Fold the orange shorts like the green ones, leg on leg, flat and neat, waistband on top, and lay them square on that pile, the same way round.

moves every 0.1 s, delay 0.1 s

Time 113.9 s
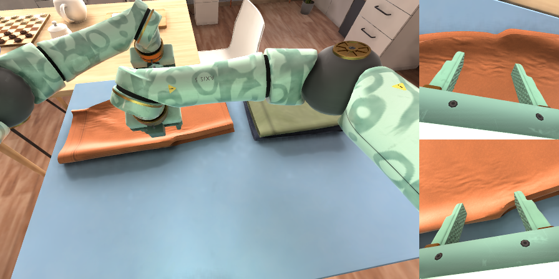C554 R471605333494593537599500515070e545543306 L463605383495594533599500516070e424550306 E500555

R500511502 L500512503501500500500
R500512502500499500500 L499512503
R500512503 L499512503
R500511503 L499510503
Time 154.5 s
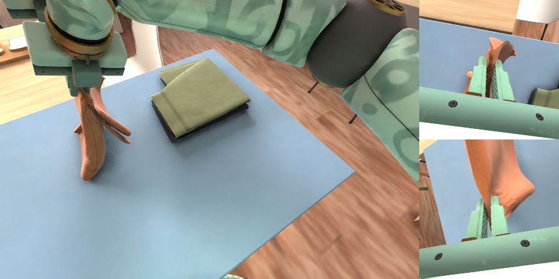C555 R444562323447583517578540549007e544531306 L417563366461588527583521551009e397515292 E500555

R517509509 L517508509
R516508509500500499500 L516508509
R515508508 L514508509
R513507507 L513507508
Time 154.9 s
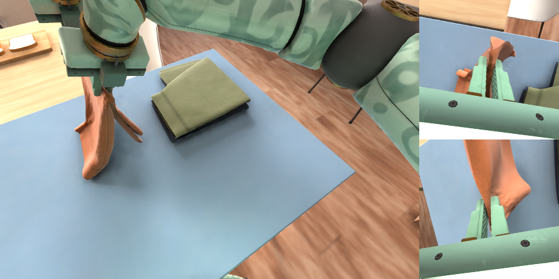C555 R450566327448584517578538549007e550533307 L424566370461588527583521551009e403518297 E500555

R512506507 L512506507500500501500
R511505506 L511505506
R509505504 L509504504
R506502502 L505502502
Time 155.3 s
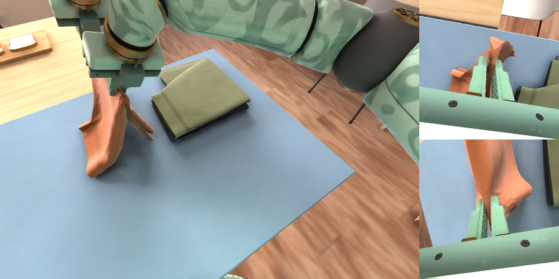C555 R455569330448584517578538549007e554535307 L429569373460588527583522551009e408519300 E500555

hold
hold
R500499499
hold
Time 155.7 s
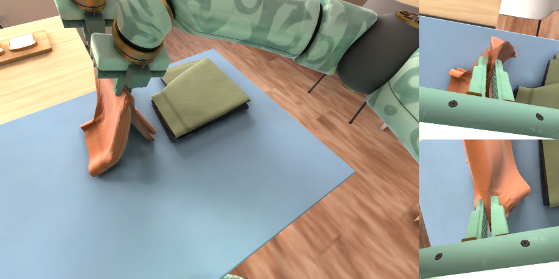C555 R456570330448584517578538549007e555535308 L429570373460588527583522551009e409519300 E500555

hold
hold
hold
hold
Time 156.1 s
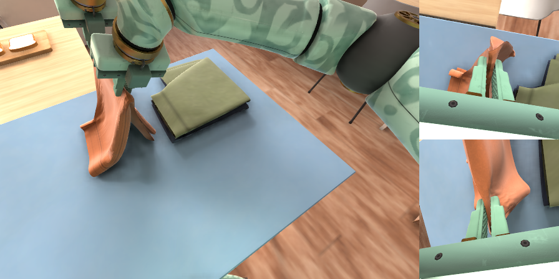C555 R456570330448584517578538549007e555535307 L429570373460588527583522551009e409519300 E500555

hold
hold
hold
hold
R502501500 L503501501500500501500
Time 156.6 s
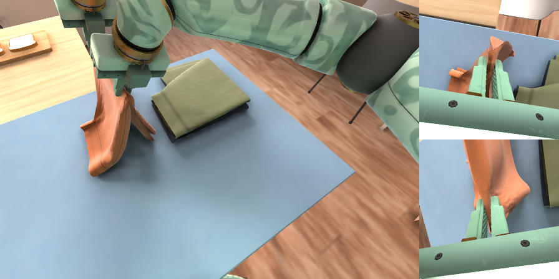C555 R456570330448584517578538549007e555535307 L429570373460588527583522551009e409519300 E500555

R505504502500500501500 L505503503499500502500
R507506504499500502500 L507506504499500503500
R508507504498500503500 L509507505500500503500
R509507504497500503500 L509506505500500502500
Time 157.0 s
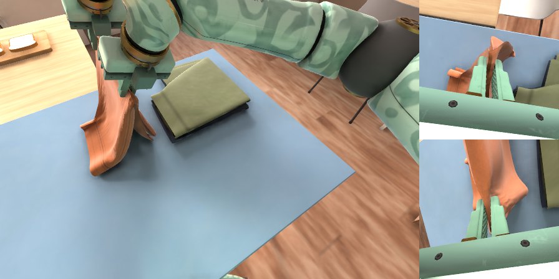C555 R458572332447583517578540549007e556537308 L431572375457587526582525551009e412520302 E500555

R510507505498500503500 L510505506500500502500
R512506506498500504500 L511506506500501503500
R512506506497500504500 L512506507500501503500
R513505507497500504500 L513505508499500503500
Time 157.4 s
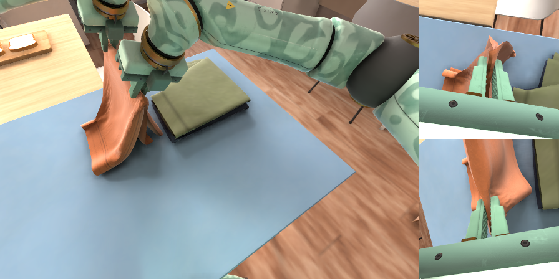C555 R463575335442580514575547547007e563543307 L436575378454585525581529551009e420522305 E500555

R513504508498500504500 L513504508
R514504507498500504500 L514503507500501502500
R513503507498501504500 L513502507
R513502506498501503500 L513502508500500502500
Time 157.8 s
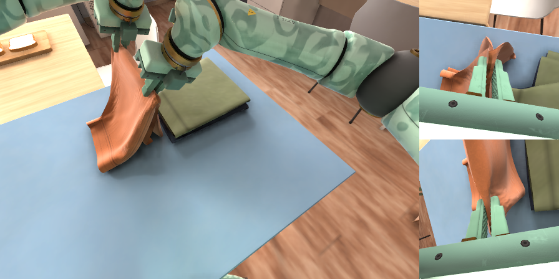C555 R469577338437577512573552545007e569548307 L442577381452584525581531550009e429524307 E500555

R513501507499500503500 L512502508
R511501506499500503500 L512501507
R510501506499500503500 L510501505501501501500
R509500505499500502500 L509500504
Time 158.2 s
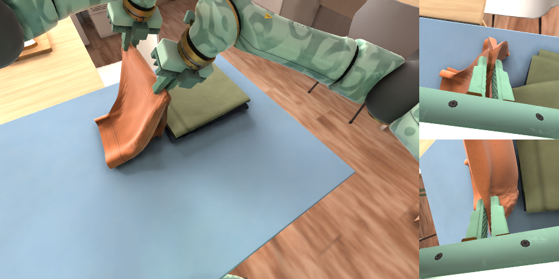C555 R473578341435575511571555544007e573550306 L446578384451584524580533550009e436526308 E500555

R508500504 L507500504
R505500501499500501500 L505499503
hold
R500499499
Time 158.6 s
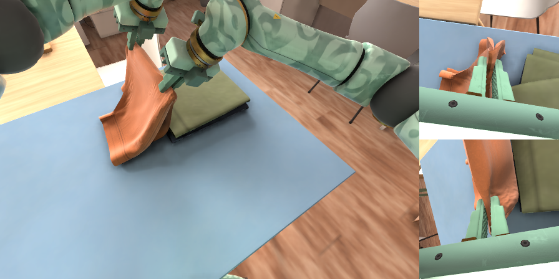C555 R476579342433574510570557543007e576551305 L449578385451583525580533550009e441527308 E500555

hold
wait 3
L499499499
R499499499 B501499500
R498499498 L498499498 B501498500
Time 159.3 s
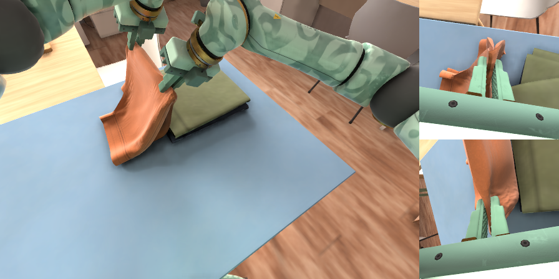C555 R475579342433574510570557543007e575551305 L449578385451583525580533550009e441527309 E500555

R497499497 L498499498 B502497500
R497499496 L496499497 B502496500
R495499496 L495498497 B503496500
R495499496 L494499496 B503495500
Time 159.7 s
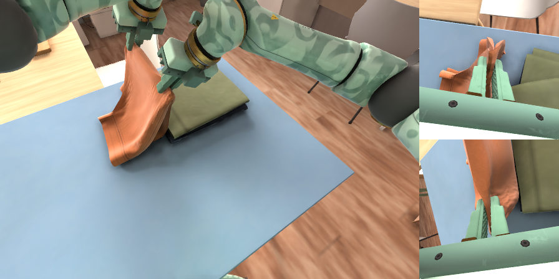C555 R474579342433574510570557543007e574551305 L447579385451583525580533550009e438527309 E500555

R493499495 L493499495 B504494500
R493499494 L492499495 B505492500
R492499493 L492499494 B506491500
R492499494 L491499494 B506491500
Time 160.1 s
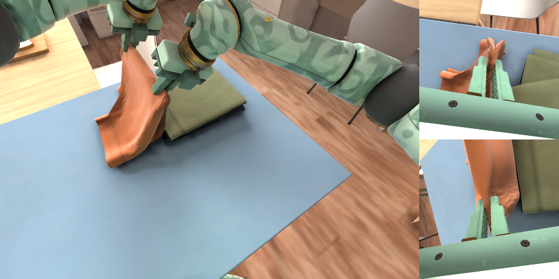C554 R471579340433574510570557543007e573551306 L444578383451583525580533550009e433526308 E500555

R491499493 L490499493 B506491500
R489499492 L489499493 B506490500
R489499491 L489499492 B507489500
R489499492 L489499492 B508488500
